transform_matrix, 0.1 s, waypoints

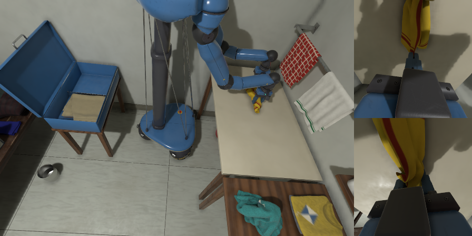R 588 -113 308, 0 0 -100, 100 0 0, 39. L 588 36 363, 1 0 -100, -100 8 -1, 2. Base. Camera -56 -966 1215, 6 58 -81, 99 3 10
right matrix: 0.004 1.000 0.004 0.588 1.000 -0.004 -0.002 -0.113 -0.002 0.004 -1.000 0.308; gripper: 0.039
left matrix: -0.080 -0.997 0.012 0.588 -0.997 0.080 0.001 0.036 -0.002 -0.012 -1.000 0.363; gripper: 0.002
base: 0.000 0.000 0.000

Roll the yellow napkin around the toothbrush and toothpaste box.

right matrix: 0.008 1.000 0.008 0.588 1.000 -0.008 0.005 -0.114 0.005 0.007 -1.000 0.306; gripper: 0.033
left matrix: -0.066 -0.997 0.029 0.572 -0.998 0.066 -0.003 0.035 0.002 -0.029 -1.000 0.355; gripper: 0.000
base: 0.001 0.000 0.000
